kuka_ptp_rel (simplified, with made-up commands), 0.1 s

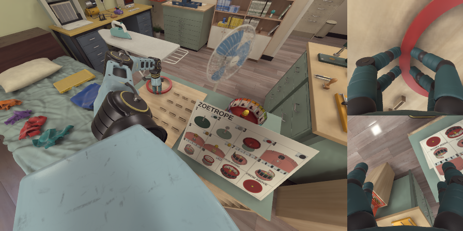R joints 128 54 -106 110 -65 97 144, 418 -215 355, 0 0 -100, 0 100 0, 112, tips 19 -66 131, 19 66 131, -19 66 131, -19 -66 131. L joints 44 83 -75 53 -74 63 23, 330 682 28, 0 -1 -100, 53 85 0, 11, tips 18 15 130, 19 -13 131, -19 -13 131, -19 14 131. Torso joints 754. Base. Head 59 54. Camera 91 64 624, 30 50 -81, 85 -52 0

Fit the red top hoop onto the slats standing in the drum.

L: PTP_REL {A1 0.47, A2 1.02, A3 0.30, A4 1.27, A5 -0.44, A6 0.69, A7 0.55}
L: GRIP(0.0)
L: SET_thumb({thumb_x -0.1, thumb_y -1.3, thumb_z -0.6})
L: SET_index({index_x 0.0, index_y 1.1, index_z -0.5})
L: SET_ring({ring_x 0.0, ring_y -1.2, ring_z -1.1})
